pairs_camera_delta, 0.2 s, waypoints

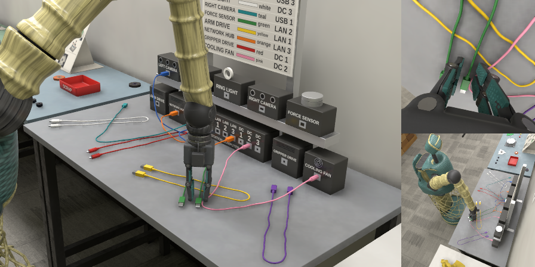R -5 163 1470, -2 95 30, 100 4 -7, 28. Camera 751, 1 -92 -39

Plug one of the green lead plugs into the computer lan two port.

position x=+0 y=+1 z=+0 rotation rx=+0.0 ry=+0.0 rz=+0.1 grip=-27
